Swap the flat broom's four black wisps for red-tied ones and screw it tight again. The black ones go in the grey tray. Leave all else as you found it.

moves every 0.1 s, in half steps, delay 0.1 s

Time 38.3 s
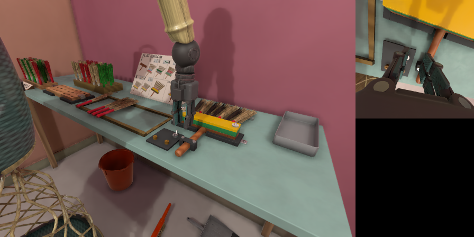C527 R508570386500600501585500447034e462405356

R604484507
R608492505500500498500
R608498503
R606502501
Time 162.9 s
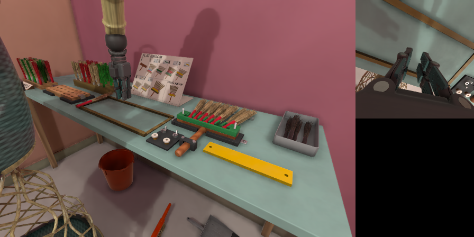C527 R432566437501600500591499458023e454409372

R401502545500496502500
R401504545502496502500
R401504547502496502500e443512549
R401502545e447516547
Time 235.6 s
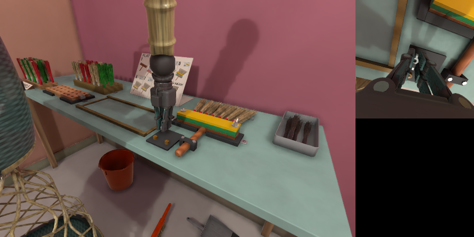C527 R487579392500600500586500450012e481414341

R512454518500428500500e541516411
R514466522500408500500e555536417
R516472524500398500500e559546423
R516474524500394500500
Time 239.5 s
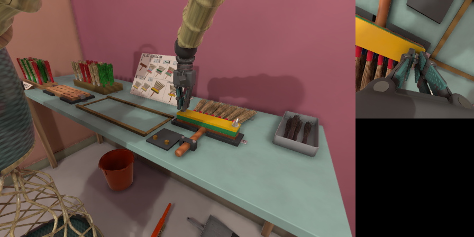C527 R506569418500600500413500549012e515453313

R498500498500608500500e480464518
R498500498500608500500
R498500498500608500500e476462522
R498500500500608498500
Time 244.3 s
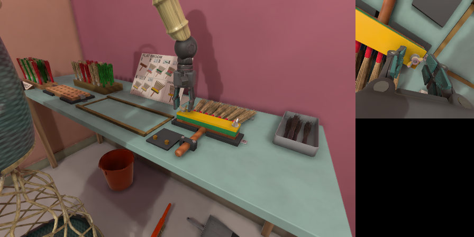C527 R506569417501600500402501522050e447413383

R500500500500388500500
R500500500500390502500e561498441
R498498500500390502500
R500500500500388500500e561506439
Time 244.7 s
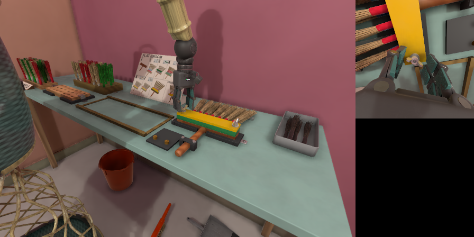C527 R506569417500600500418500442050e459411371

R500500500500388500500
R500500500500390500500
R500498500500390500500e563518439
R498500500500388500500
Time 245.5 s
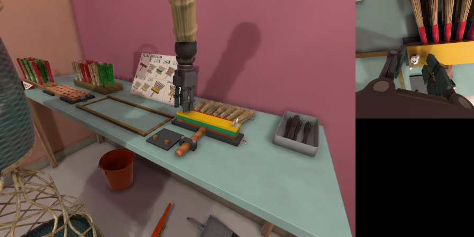C527 R506569418500600500566500425050e485419344

R498500500500388500500e557546443
R498500500500388500500
R500500500500388500500e549548449
R498500500500388500500
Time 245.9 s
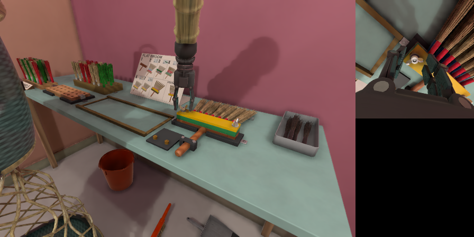C527 R506569417501600500600499499050e497428332

R500500502500388500500e543550457
R498500500500388500500
R500500500500388502500e536548464
R498500500500390502500
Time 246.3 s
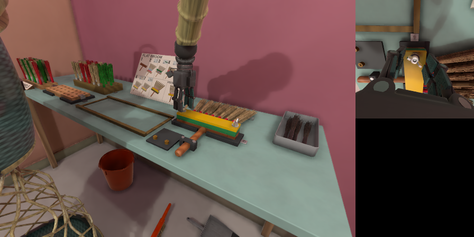C527 R506569417501600500568499574050e506438322

R498500500500392500500e528542474
R498500500500392500500
R500500500500394500500e522538478
R498500500500410500500
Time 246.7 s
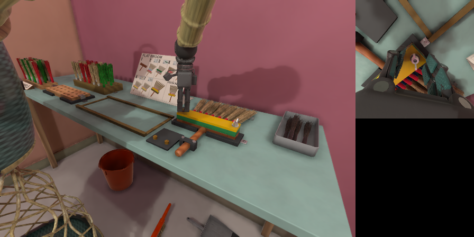C527 R506569417500600500493500600050e512447316

R498500500500450500500
hold
hold
hold
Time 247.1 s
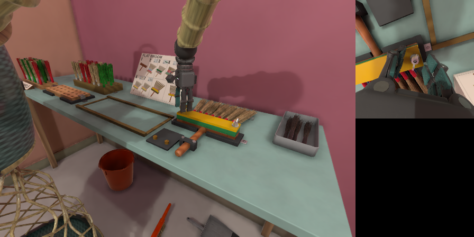C527 R506569417500600500462500593050e514451314

R500500500500500500460
R500500502500500500460
R500498502500500500460
R498498500500500500476
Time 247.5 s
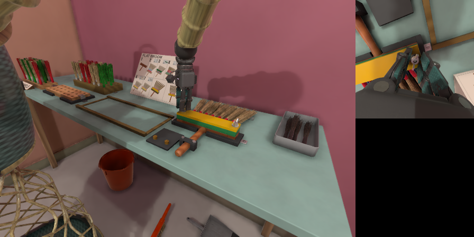C527 R506569418500600500462500593013e514451314

hold
hold
R498498500500516500500
R498498500500558500500e492486506
R498498500500592500500
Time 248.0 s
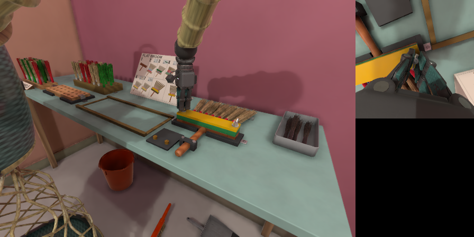C527 R506569418500600500466500594012e514450315

R500498500500604500500e480466518
R500498500500608500500
R500498500500610500500e474460524
R500498498500612500500e472460526
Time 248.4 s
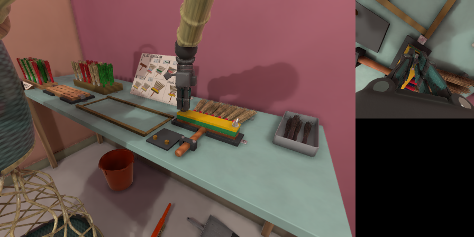C527 R506569418500600501538499593012e510443319

R500498498500612500500
R500498500498612498500e464454536
R500498500498612498500
R500498500498612500500
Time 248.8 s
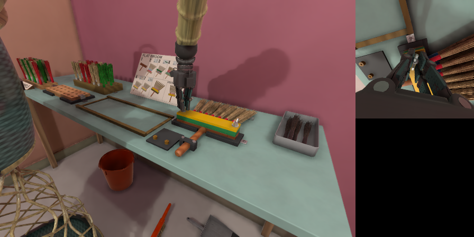C527 R506569418500600501594500534012e504434325

R500498498498612500500e451450551
R500498498498612498500
R500498498498612498500e443454557
R500498498498612500500
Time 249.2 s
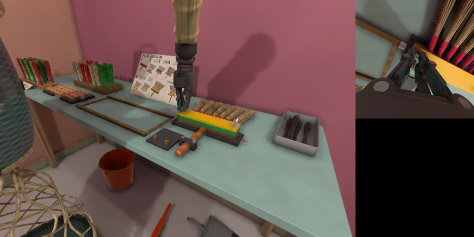C527 R506569418500600501588500453012e493424336

R500498498498612500500
R500498498498612498500
R500498498498612498500e435470565
R500498498498612500500
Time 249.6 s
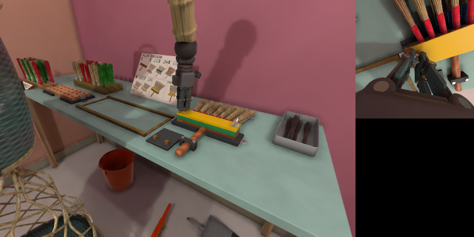C527 R506569418500600501525501403012e481416349

R500498498498612500500
R500498498498612500500
R500498498498612500500e437490565
R500498498496612500500
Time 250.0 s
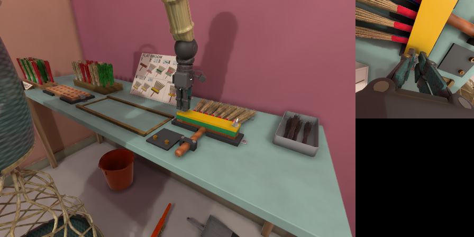C527 R506569418500600502445502417012e468412361

R500498498496612500500e437498563
R500498498498612500500
R500498498498612498500
R500498498498612500500e435508565
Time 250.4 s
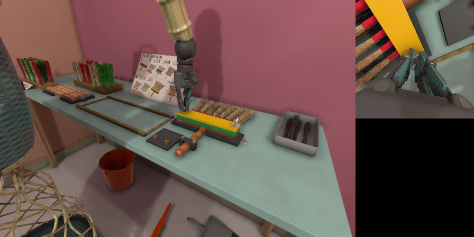C527 R506569418500600501401500485012e456411374

R500498498498612500500
R500498498498612500500e433518567
R500498498496612500500e433522567
R500498500496600500500
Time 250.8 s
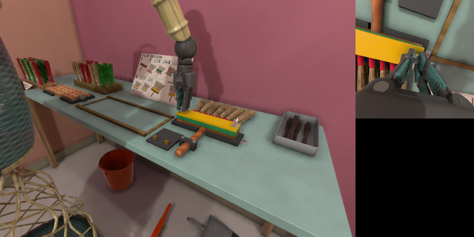C527 R506570418500600502423499564012e444413387

R500498500498560500500
hold
hold
R500500500500500500500
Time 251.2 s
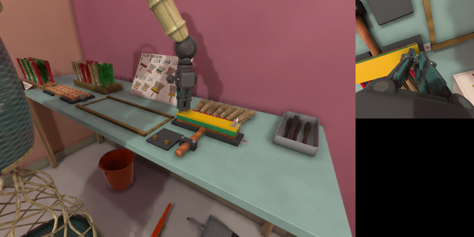C527 R506570418500600501461499592012e436417394

hold
hold
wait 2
R500500500500498500538
hold
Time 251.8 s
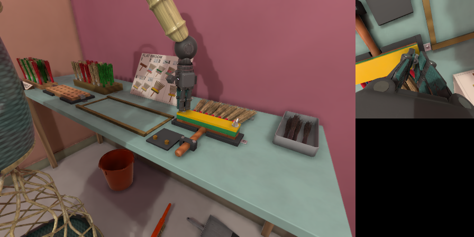C527 R506570418500600501461499592012e436417395

hold
hold
hold
hold
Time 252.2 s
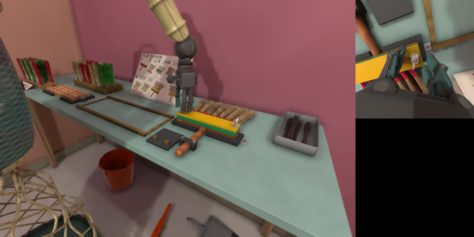C527 R506570418500600501461499592050e436417394

R498500500498478500500
R498498500498436500500
R500498500500402500500
R500498498500390500500e561478437
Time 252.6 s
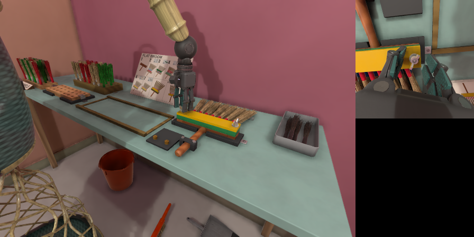C527 R506569418500600500434500575050e439416392

R500498498500388500500
R500498502500388500500
R498500502500388500500
R500500500500388500500e563494439
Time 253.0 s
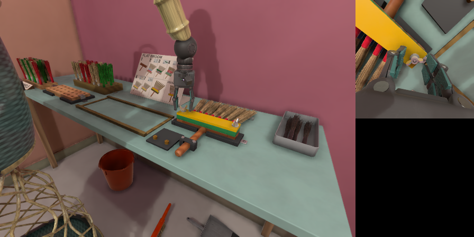C527 R506569418501600500400501501050e451412379

R500500500500388502500
R500500500500390502500
R500500500500390500500
R498500500500388500500e561510439
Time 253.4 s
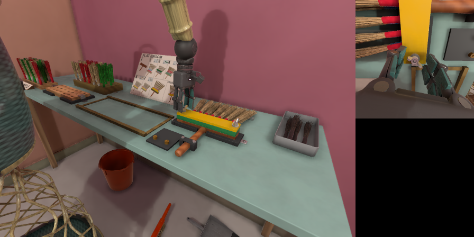C527 R506569418501600500432501427050e464411367

R498500500500388500500
R500500498500388502500
R500500500500390502500e565524435
R500500502500390500500
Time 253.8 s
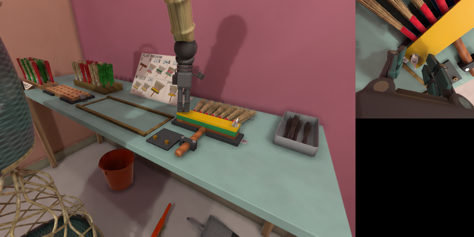C527 R506569418500600500510500400050e476414354

R500500500500388500500e563534437
R498498500500388500500
R500500500500390500500e561544437
R500500500500388500500
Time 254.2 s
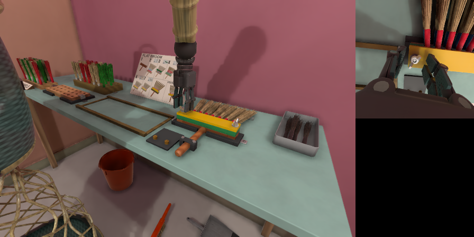C527 R506569418501600500580500440050e489421340

R500500500500388500500
R498500500500388502500e549548451
R498500500500388502500e549554453
R500500502500388500500
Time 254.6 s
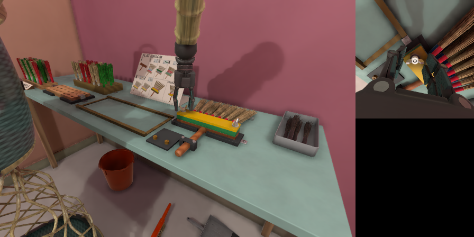C527 R506569418500600500598500520050e501431329

R500500500500388500500e536548464
R498500502500388500500
R498500500500390500500e530544468
R498500500500392500500
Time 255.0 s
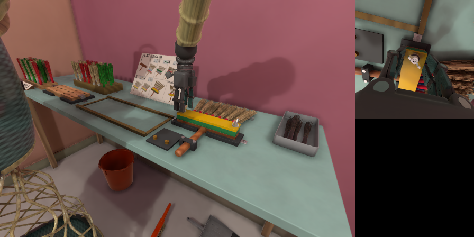C527 R506569418500600500551500586050e509441320

R498500500500394500500e524538476
R498500500500394500500
R500500500500406502500
R500500500500446502500e510520490
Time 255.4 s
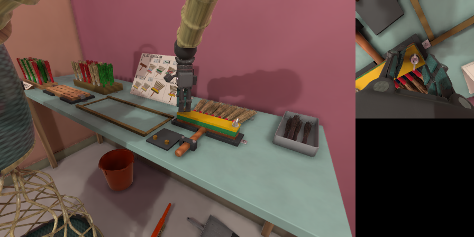C527 R506569418501600500475500597050e513449315

R498500502500482500500
hold
hold
R500498500500502500460
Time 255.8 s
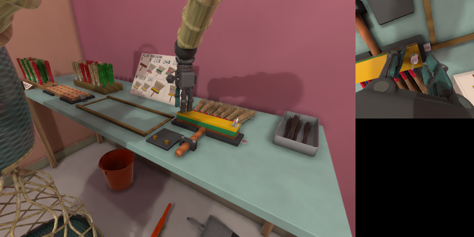C527 R506569418500600500460500592050e515452314

R500500500500502500460
R500500500500500500460
R498500500500500500471
hold
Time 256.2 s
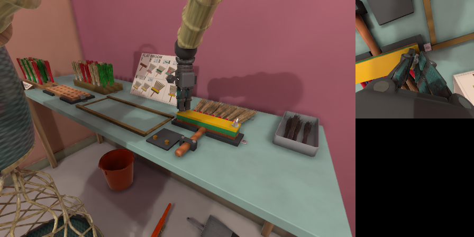C527 R506569418500600500461500592012e515451314

hold
R498498500500512500500
R498498500500552500500e492484506
R498498500500590500500
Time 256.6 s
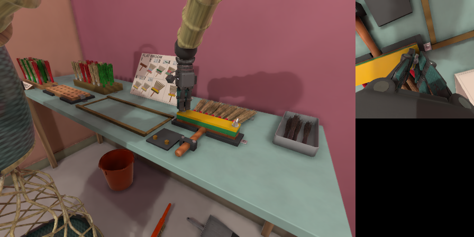C527 R506569418500600500469500595012e514451314

R498498500500604500500e482468518
R498498500500606500500
R498498500500610500500e476464524
R498500500500612500500
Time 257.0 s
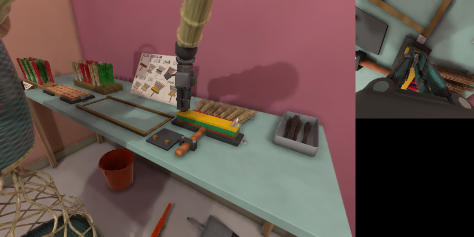C527 R506570418500600500544500590012e511444318

R498500502500612500500e470458530
R498500502500612500500
R498500502500614500500e463454539
R500500502498616500500
